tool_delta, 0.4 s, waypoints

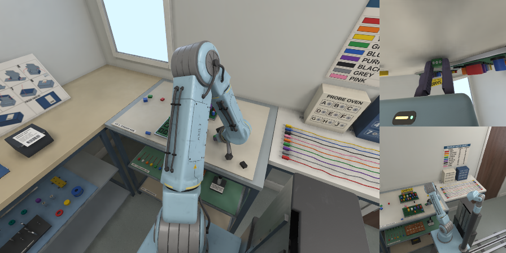R 129 600 557, -28 79 54, -89 0 -46, 19. Base. Head -63 43. Camera 626, 0 68 73, 100 0 0

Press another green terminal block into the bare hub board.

R473502479483505517481 B500500500 E504499
